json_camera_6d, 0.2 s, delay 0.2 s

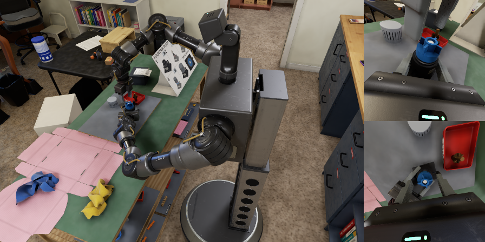R -319 -127 1383, -3 70 71, 43 -63 64, 61. L -306 -64 1430, -10 -40 91, 99 -12 6, 58. Base. Camera 968, -4 -72 -69
{"right": {"position": [-0.319, -0.127, 1.383], "rotation": [-0.901, -0.325, 0.287, 0.433, -0.633, 0.642], "gripper": 0.061}, "left": {"position": [-0.306, -0.064, 1.430], "rotation": [-0.084, -0.907, -0.412, 0.991, -0.118, 0.060], "gripper": 0.058}, "base": [0.000, 0.000, 0.000]}

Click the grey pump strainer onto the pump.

{"right": {"position": [-0.376, -0.152, 1.411], "rotation": [-0.890, -0.457, 0.006, 0.336, -0.645, 0.686], "gripper": 0.079}, "left": {"position": [-0.306, -0.061, 1.433], "rotation": [-0.088, -0.911, -0.404, 0.990, -0.124, 0.064], "gripper": 0.046}, "base": [0.000, 0.000, 0.000]}
